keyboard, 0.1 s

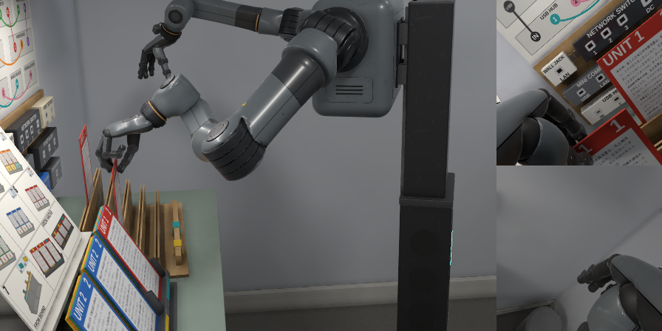R -295 332 2141, 0 100 0, -75 0 66, 96, tips 17 -13 122, 29 106 123, 6 107 125, -18 107 121. L -316 438 1530, -25 97 -3, 96 25 12, 7, tips 17 -35 124, 24 -58 125, 6 -59 124, -13 -41 66. Base. Camera 689, -1 28 96, 100 4 0

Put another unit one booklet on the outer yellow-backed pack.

L> x7 thumb 0 -2 0 index 0 2 0 middle 0 2 0
